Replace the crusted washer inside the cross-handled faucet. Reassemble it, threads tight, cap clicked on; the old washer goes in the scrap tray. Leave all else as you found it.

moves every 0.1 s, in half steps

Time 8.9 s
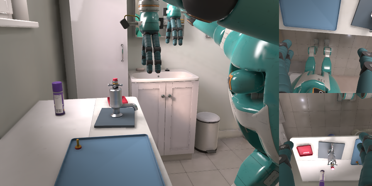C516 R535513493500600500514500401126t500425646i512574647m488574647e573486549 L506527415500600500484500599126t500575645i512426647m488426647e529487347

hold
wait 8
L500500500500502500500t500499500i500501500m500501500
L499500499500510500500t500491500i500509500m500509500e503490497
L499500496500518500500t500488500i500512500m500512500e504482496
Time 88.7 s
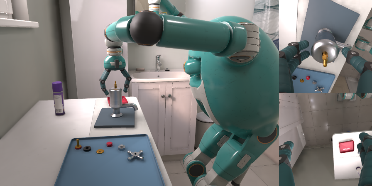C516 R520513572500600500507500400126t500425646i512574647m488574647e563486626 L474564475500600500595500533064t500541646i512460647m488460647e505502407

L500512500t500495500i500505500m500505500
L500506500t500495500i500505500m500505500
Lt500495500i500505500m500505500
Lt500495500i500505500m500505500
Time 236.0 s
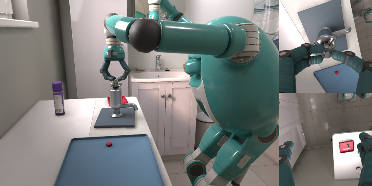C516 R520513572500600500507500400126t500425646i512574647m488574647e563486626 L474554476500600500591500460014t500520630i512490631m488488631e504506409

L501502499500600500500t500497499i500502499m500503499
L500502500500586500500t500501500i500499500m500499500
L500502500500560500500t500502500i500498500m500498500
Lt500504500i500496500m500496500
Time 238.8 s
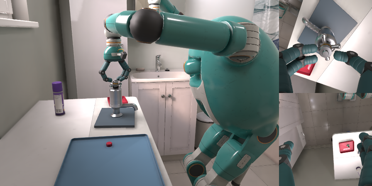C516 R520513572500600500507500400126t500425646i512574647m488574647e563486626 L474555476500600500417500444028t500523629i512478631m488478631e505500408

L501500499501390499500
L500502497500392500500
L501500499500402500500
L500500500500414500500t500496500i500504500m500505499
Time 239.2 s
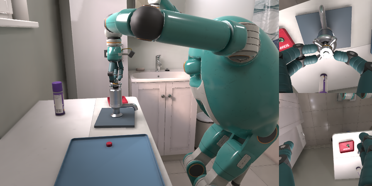C516 R520513572500600500507500400126t500425646i512574647m488574647e563486626 L474555475500600500490500401028t500523629i512478631m488478631e505498407

L500500500500440500500t500495500i500505500
L500500500500466500500i500505500m500505500
L500500500500486500500t500497500i500505500m500505500
L500500500t500502500i500505500m500505500
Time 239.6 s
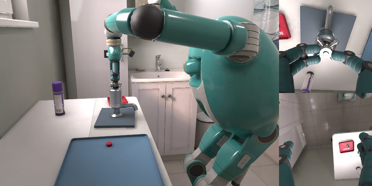C516 R520513572500600500507500400126t500425646i512574647m488574647e563486626 L474555475500600500513500401017t500519630i512484631m488485631e505497407

Lt500503500i500505500m500505500
Li500505500m500505500
Li500501500m500505500
Lt500498500m500501500
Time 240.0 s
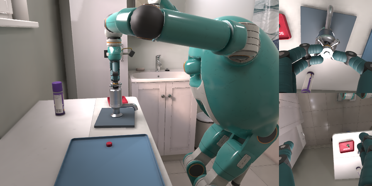C516 R520513572500600500507500400126t500425646i512574647m488574647e563486626 L474555476500600500513500401016t500522630i512487631m488489631e505497408

Lt500495498i500502498m500502498
L500500497500532500500t500492497i500505497m500504497
L500500500500578500500t500492497i500506497m500505497
L500500500500604500500t500494497
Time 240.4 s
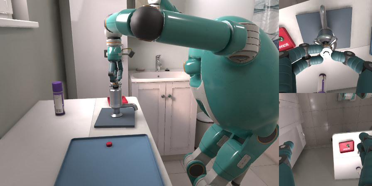C516 R520513572500600500507500400126t500425646i512574647m488574647e563486626 L474555475500600500485500401014t500519629i512487631m488489631e505498407

L500500500500610500500t500494497
L499500499500612500500t500493497i500508496m500507496
L499500499500612500500t500492496e500502500
L499500499500612500500
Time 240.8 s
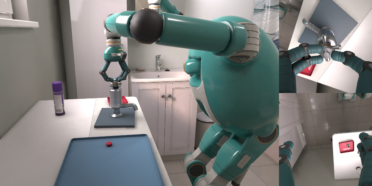C516 R520513572500600500507500400126t500425646i512574647m488574647e563486626 L474555475500600500416500445014t500518629i512487631m488489631e505500407

L500500500500610500500
L499500501501610501500i500509495m500508495
L499500501501610501500
L500502500499610501500
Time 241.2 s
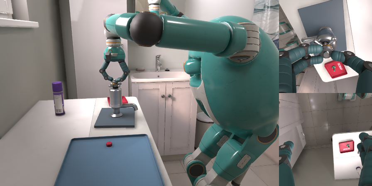C516 R520513572500600500507500400126t500425646i512574647m488574647e563486626 L474555475500600500406500535014t500518629i512487631m488489631e505502407

L500500500499612501500
L499500501500612500500
L499502501500610500500
L500502500500610500500
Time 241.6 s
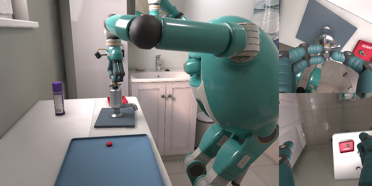C516 R520513572500600500507500400126t500425646i512574647m488574647e563486626 L474555475500600500463500593014t500518629i512487631m488489631e504504408

L501500501500610500500
L501502501500610500500e500500500
L500502500500612500500
L500500500500610500500
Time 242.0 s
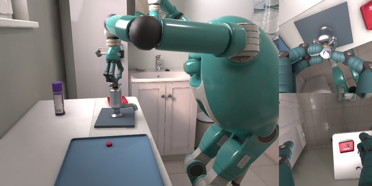C516 R520513572500600500507500400126t500425646i512574647m488574647e563486626 L474555475500600500545500589014t500518629i512487631m488489631e504504408

L500502500500610500500
L501502501500610500500
L501502501500612500500
L500502500500612500500
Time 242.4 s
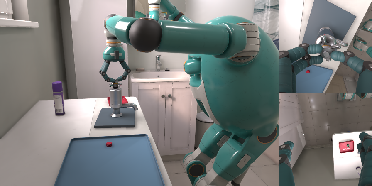C516 R520513572500600500507500400126t500425646i512574647m488574647e563486626 L474555475500600500596500527014t500518629i512487631m488489631e504506408

L500502500500610500500
L500502500500610500500
L501502499500610500500t500493497i500508496m500507496
L501502499500602500500t500497499i500504498m500503498
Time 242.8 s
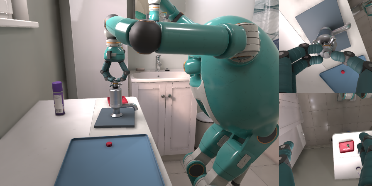C516 R520513572500600500507500400126t500425646i512574647m488574647e563486626 L474555475500600500585500447014t500518629i512487631m488489631e504507408

L500502500500590500500t500501500i500499500m500499500
L500502500500568500500t500502500i500498500m500498500
L500500500500540500500t500503500i500497500m500497500
L500500500500486500500t500504500i500496500m500495500
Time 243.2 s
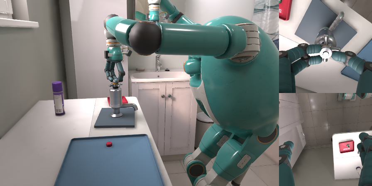C516 R520513572500600500507500400126t500425646i512574647m488574647e563486626 L474555475500600500557500418018t500521629i512485631m488486631e504508408

L500500500500428500500t500505500i500493500m500491500e500490500
L500500500500398500500t500502500
L500498500500390500500
L500500500500388500500
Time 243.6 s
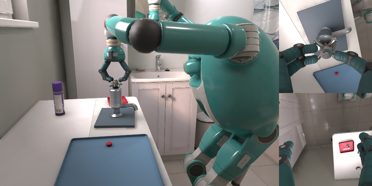C516 R520513572500600500507500400126t500425646i512574647m488574647e563486626 L474555475500600500598500480028t500523629i512478631m488479631e504506408

L499500499500388500500
L499500499501390499500t500500501
L500500500501390499500
L500500500500390500500
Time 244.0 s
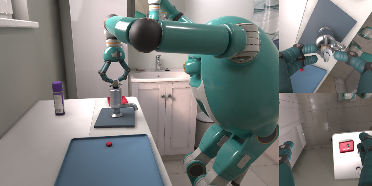C516 R520513572500600500507500400126t500425646i512574647m488574647e563486626 L474555475500600500581500559028t500523630i512478631m488478631e504506408

L500500500500390500500
L500500500500388500500
L500500500500390500500e500490503
L500498500500390500500
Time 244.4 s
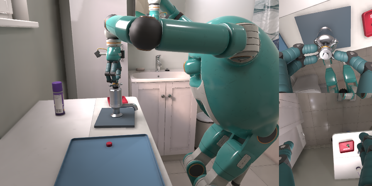C516 R520513572500600500507500400126t500425646i512574647m488574647e563486626 L474555475500600500510500599028t500523630i512478631m488478631e504504408

L500498500501390499500
L500500500501390499500
L500500500499390499500
L501500501499388499500
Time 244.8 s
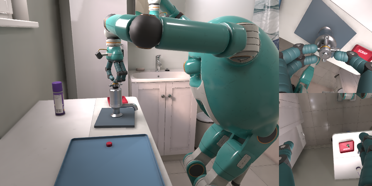C516 R520513572500600500507500400126t500425646i512574647m488574647e563486626 L474555475500600500433500574028t500523630i512478631m488478631e504503408

L501500501500390500500e503486497
L500500500500390500500
L500500500500390500500
L500502500500390500500
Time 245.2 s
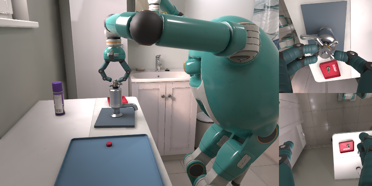C516 R520513572500600500507500400126t500425646i512574647m488574647e563486626 L474555475500600500400500500028t500523630i512478631m488478631e505501408

L500500500500390500500
L500498500501390499500
L500498500501390499500
L500500500500390500500
